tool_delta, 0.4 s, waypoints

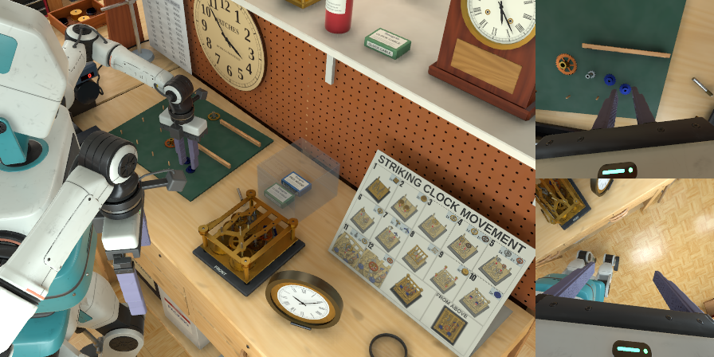R -222 788 582, 0 100 0, 10 0 -100, 128. L -246 1156 1247, -1 100 0, 88 1 -47, 31. Base. Camera 1199, -1 70 71, 100 1 0

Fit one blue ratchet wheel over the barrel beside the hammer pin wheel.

R500500500 L501501516500500500500 B500500500
